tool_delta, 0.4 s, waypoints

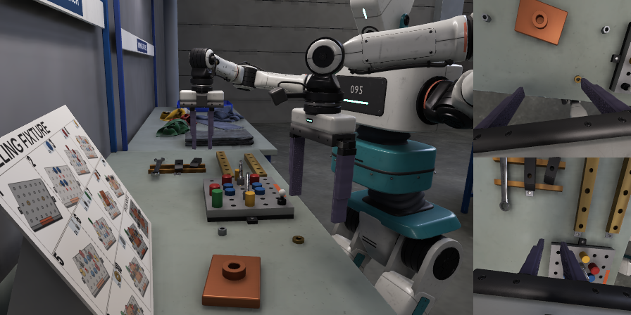R -103 243 1110, 0 100 0, 100 0 8, 37. L 149 243 639, 0 100 0, -38 0 92, 128. Base. Camera 372, 0 25 97, 100 -2 0

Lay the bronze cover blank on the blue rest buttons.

R502499501499500501500 L503502501500500500500 B565494401
